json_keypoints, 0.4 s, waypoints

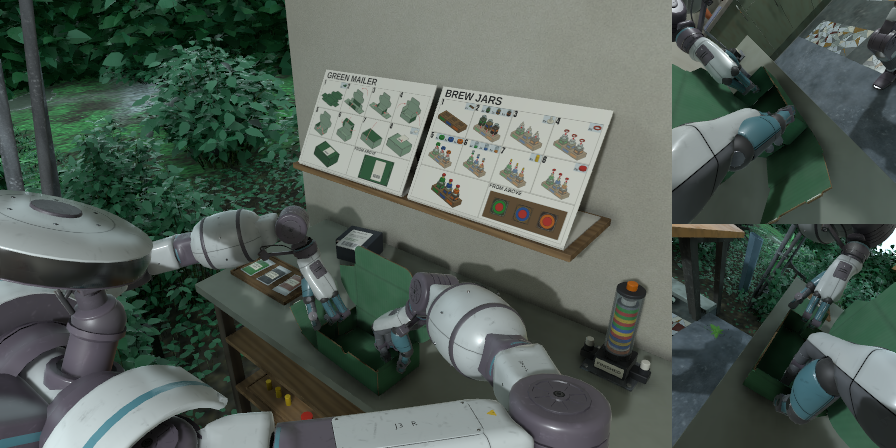R 700 -124 52, -2 -10 -99, 17 98 -10, 3, tips 22 43 152, 24 77 154, 9 55 82. L 745 145 67, 21 24 -95, 12 96 27, 0, tips 83 -118 99, 33 -101 130, 7 -105 137. Camera -79 -652 918, 67 58 -46, 63 -77 -7
{"right": {"points": [701.9, -112.0, 171.5, 698.0, -135.8, 53.4, 702.0, -113.1, 51.0], "thumb": [22.4, 42.6, 151.8], "index": [23.6, 76.8, 154.1], "middle": [8.9, 55.5, 81.7]}, "left": {"points": [719.8, 117.0, 181.0, 746.2, 155.0, 69.8, 743.8, 135.8, 64.5], "thumb": [83.3, -117.6, 98.5], "index": [33.3, -100.8, 129.6], "middle": [7.1, -104.8, 137.4]}}

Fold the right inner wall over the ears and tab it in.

{"right": {"points": [697.1, -152.7, 167.7, 699.3, -138.6, 48.1, 702.7, -118.7, 52.3], "thumb": [26.0, 69.4, 141.4], "index": [29.6, 45.1, 140.2], "middle": [8.9, 55.1, 81.0]}, "left": {"points": [720.4, 116.1, 172.3, 746.2, 157.3, 62.1, 744.1, 138.3, 56.3], "thumb": [83.0, -118.1, 98.9], "index": [35.0, -101.4, 130.5], "middle": [6.9, -106.5, 138.0]}}
